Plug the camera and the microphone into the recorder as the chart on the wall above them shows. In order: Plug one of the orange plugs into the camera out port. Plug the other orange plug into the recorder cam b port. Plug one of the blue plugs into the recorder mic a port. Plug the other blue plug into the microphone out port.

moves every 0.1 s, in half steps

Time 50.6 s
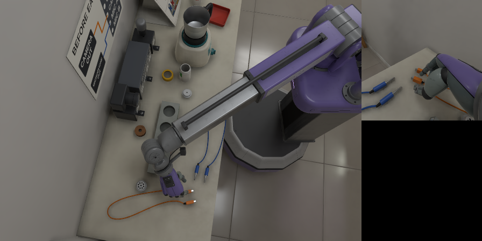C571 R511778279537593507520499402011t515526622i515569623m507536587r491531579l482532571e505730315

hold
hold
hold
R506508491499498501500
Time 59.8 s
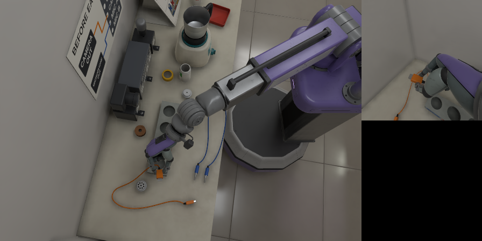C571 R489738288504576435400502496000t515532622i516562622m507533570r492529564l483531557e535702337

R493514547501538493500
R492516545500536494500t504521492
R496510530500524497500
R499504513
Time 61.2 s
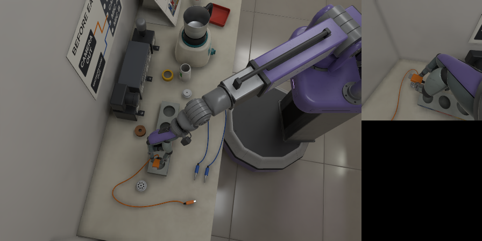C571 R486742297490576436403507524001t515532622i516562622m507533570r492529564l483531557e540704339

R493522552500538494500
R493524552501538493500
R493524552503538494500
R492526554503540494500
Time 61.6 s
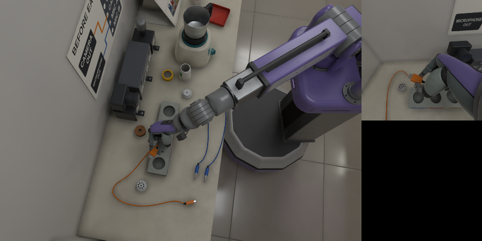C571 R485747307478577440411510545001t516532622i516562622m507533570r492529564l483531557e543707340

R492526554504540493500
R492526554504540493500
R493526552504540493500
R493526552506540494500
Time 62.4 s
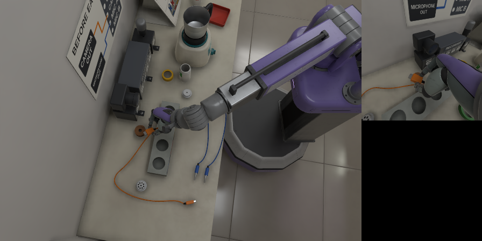C571 R480759330458583464452513587001t516532622i516562622m507533570r492529564l483531557e540714338

R490526550507540493500
R492526548508540491500
R492526548508538491500
R492526548508536491500
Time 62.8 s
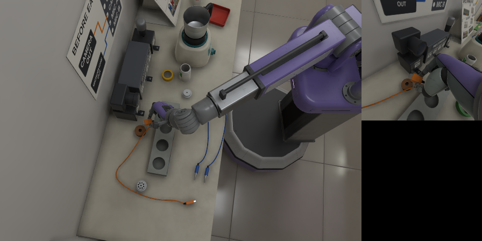C571 R478765340455587481478510597001t516532622i516562622m507533570r492529564l483531557e533717336

R492526548508538489500
R492526545508538489500
R490526547508538489500
R492526545510534490500
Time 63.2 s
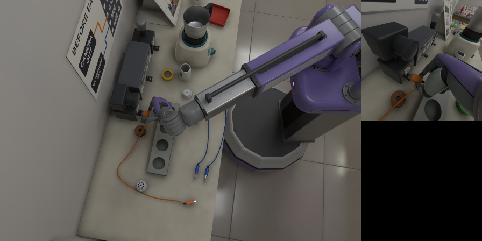C571 R476771350459591497505505600001t516532622i516562622m507533570r492529564l483531557e523722336

R490524538508530491500
R489524531506524491500
R489526520503514494500
R489526511t502522492
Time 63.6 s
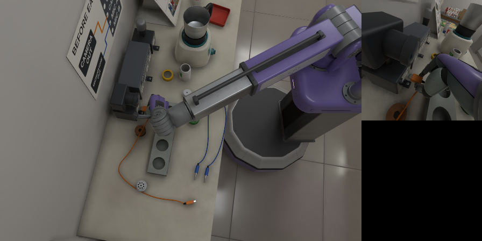C571 R474777355463593506519501598001t516532622i516562622m507533570r492529564l483531557e513727336

R493514504
hold
R501498501
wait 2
R497500500499500499500
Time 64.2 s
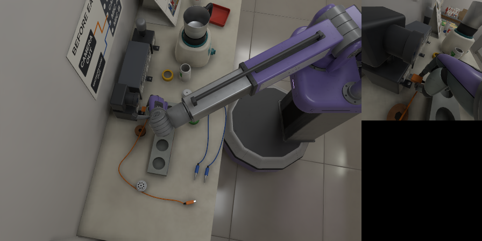C571 R473778356463593506519501598000t515532622i516562622m507533570r492529564l483531557e512729336

R494500500497498497500
R496500501
hold
hold
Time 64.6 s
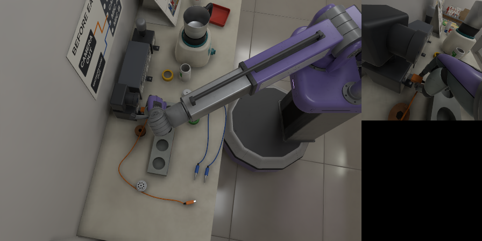C571 R472779355464593505518502598000t515532622i516562622m507533570r492529564l483531557e511729336

hold
R501498501501500501500
R501496501500498503500
R501496501501498504500
hold
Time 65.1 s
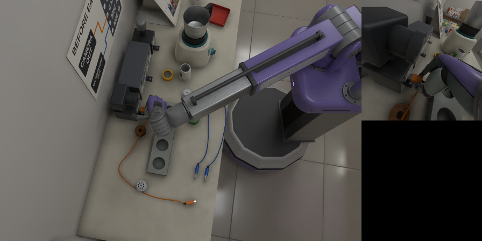C571 R472778355462593505517501599000t515532622i516562622m507533570r492529564l483531557e512729336

R499498501
R497498503
R494498503
R494498503
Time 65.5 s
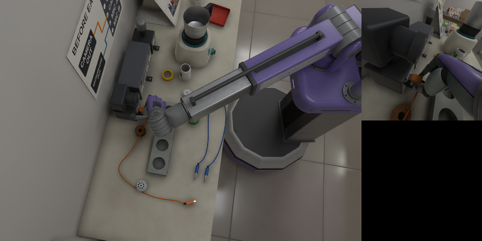C571 R471778355462593505517501599000t515532622i516562622m507533570r492529564l483531557e511729336

hold
R497498503
R494498503
hold
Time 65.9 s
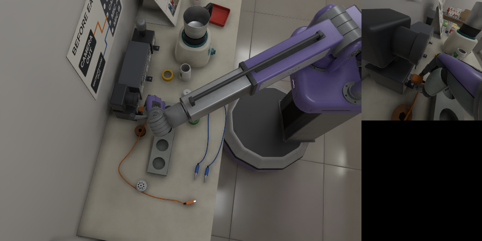C571 R471778356463593506517501599000t514532622i516562622m507533570r492529564l483531557e510729336

hold
hold
R493498501497502500500t505528488i505470489
R490496501497506497500t506529486i506469487
R487498501499508499500i506467487
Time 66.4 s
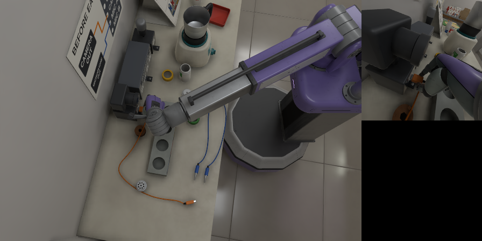C571 R470778356463593505519502598000t512534622i516563622m507533570r492529564l483531557e509728336

R486500500
R484500499499504501500t509528487i506468488
R483500500
R482500502500502500500
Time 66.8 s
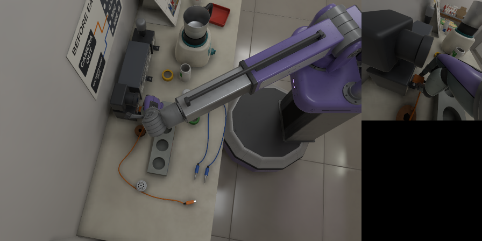C571 R469778356464593506523502597000t510534621i516563622m507533570r492529564l483531557e506728336

R482500502
hold
Rt511529487i506469488
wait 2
R494500503
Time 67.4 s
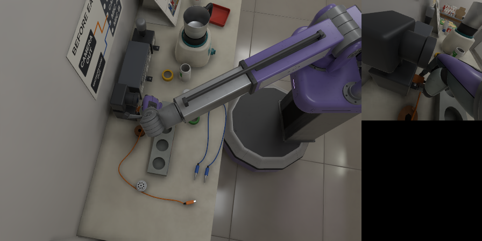C571 R468778356464593507524502597000t511534621i516563622m507533570r492529564l483531557e505728335

R500498503500500500500t509522491i504476492l501500500
R501498501t503508497i501492498r500500499l501500500
R503498503t499500500i500501500r500500501l500500501
Rr499500500l500500501
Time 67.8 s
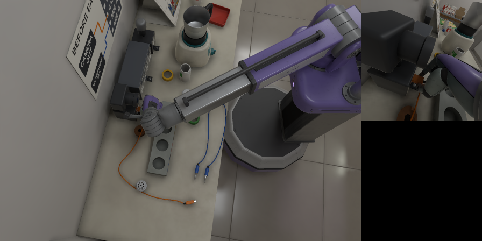C571 R468778356465593507524502597002t511531622i516564622m507533570r492529565l483531557e505728335

Rt499500500i500501500r500500499
Rt500501499i500501500r500500499
Rt500499499i499503500
Rt502495499i500505500m500500504r500500503l500500503
Rt504495500i500503501m500501505r499501507l500500505
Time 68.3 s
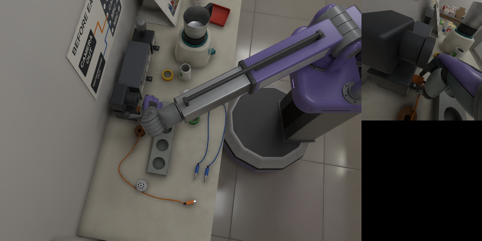C571 R468778356465593507524502597007t512528621i515568622m507533573r492529567l483531558e506728336

Rt504497500m500502511r499501505l500501510
Rm500502507r500500503l500501506
R501496501t501501501m499503505r500501503
Rm499502506r500502504l500501502
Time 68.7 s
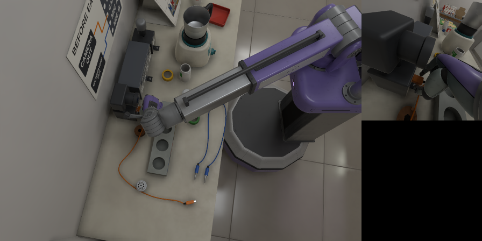C571 R468778356465593507524502597011t515526622i515569623m506536581r492530573l482531565e506728336

Rr499501503l500501502
Rr499501503l500501502
Rm500500502r500500502l500500504
Rr500500502l500500504
R506488500r500500501
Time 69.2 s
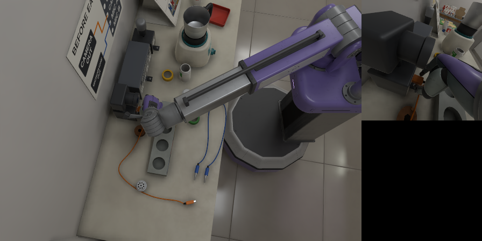C571 R468778356465593507524502597010t515527622i515569623m506536587r491531578l482532570e506728335

R511472500
R516464496499496501500
R517470491496488501500
R518480484493478504500t500499500
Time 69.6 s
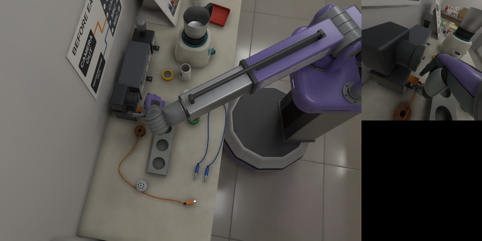C571 R471772354464593503518504598010t515527622i515569623m506536587r491531578l482532570e509723335

R518484482492470506500
R520486480489466506500
R518488479489464506500
R518490479490462504500
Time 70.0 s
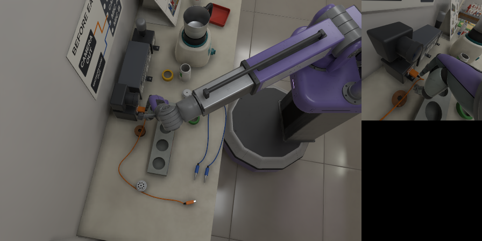C571 R475769348461591487493511599011t515526622i515569623m506536587r491531578l482532570e520720339

R515492479490462504500
R515492479487464504500
R514492477487464504500
R515494476489464503500
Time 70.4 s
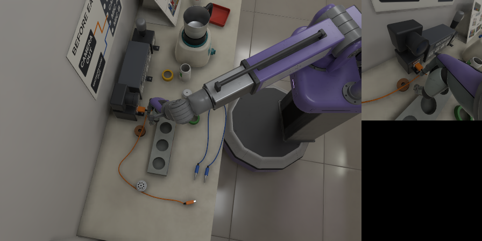C571 R477768343464589472470517594011t515526622i515569623m506536587r491531578l482532570e529718344

R515496476492464503500
R515496476490464504500
R517496474489462503500
R517496474490462501500
